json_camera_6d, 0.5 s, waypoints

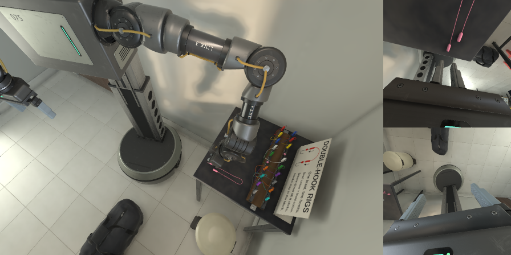R -519 -55 622, 3 49 87, -97 -21 15, 110. L 93 139 865, -28 32 90, -50 75 -42, 18. Base. Camera 1689, -3 -49 -87
{"right": {"position": [-0.519, -0.055, 0.622], "rotation": [-0.251, 0.845, -0.472, -0.968, -0.206, 0.146], "gripper": 0.110}, "left": {"position": [0.093, 0.139, 0.865], "rotation": [0.816, 0.575, 0.052, -0.504, 0.753, -0.423], "gripper": 0.018}, "base": [0.000, 0.000, 0.000]}

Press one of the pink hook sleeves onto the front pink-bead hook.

{"right": {"position": [-0.519, -0.055, 0.622], "rotation": [-0.251, 0.845, -0.472, -0.968, -0.206, 0.146], "gripper": 0.110}, "left": {"position": [0.095, 0.153, 0.888], "rotation": [0.813, 0.581, 0.048, -0.511, 0.750, -0.420], "gripper": 0.018}, "base": [0.000, 0.000, 0.000]}
